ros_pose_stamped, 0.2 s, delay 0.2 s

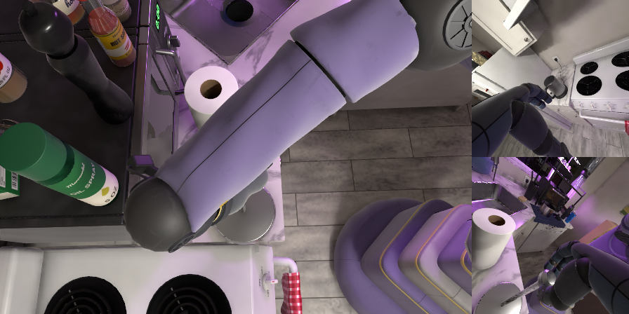R 383 -554 287, -1 -1 -100, -99 13 1, 25, tips 17 21 105, 26 61 106, 7 61 106. L 436 -50 511, 0 0 -100, -100 0 0, 83, tips 17 11 104, 26 -92 107, 7 -92 107. Camera 458 -449 800, -18 -25 -95, -69 72 -5
right_pose: {position: {x: 0.3825, y: -0.5535, z: 0.2870}, orientation: {x: 0.659, y: -0.752, z: 0.000, w: 0.004}}
right_gripper: {position: 0.0251}
right_thumb: {thumb_x: 0.0171, thumb_y: 0.0205, thumb_z: 0.1048}
right_index: {index_x: 0.0263, index_y: 0.0613, index_z: 0.1057}
right_middle: {middle_x: 0.0072, middle_y: 0.0613, middle_z: 0.1057}
left_pose: {position: {x: 0.4364, y: -0.0497, z: 0.5107}, orientation: {x: 0.708, y: -0.706, z: -0.002, w: 0.001}}
left_gripper: {position: 0.0826}
left_thumb: {thumb_x: 0.0167, thumb_y: 0.0108, thumb_z: 0.1042}
left_index: {index_x: 0.0263, index_y: -0.0917, index_z: 0.1066}
left_middle: {middle_x: 0.0072, middle_y: -0.0917, middle_z: 0.1066}

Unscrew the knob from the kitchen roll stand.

right_pose: {position: {x: 0.3818, y: -0.5538, z: 0.2878}, orientation: {x: 0.919, y: -0.394, z: -0.004, w: 0.005}}
right_gripper: {position: 0.0091}
right_thumb: {thumb_x: 0.0177, thumb_y: 0.0339, thumb_z: 0.1023}
right_index: {index_x: 0.0263, index_y: 0.0529, index_z: 0.1038}
right_middle: {middle_x: 0.0072, middle_y: 0.0570, middle_z: 0.1047}
left_pose: {position: {x: 0.4358, y: -0.0491, z: 0.5110}, orientation: {x: 0.708, y: -0.706, z: -0.001, w: 0.000}}
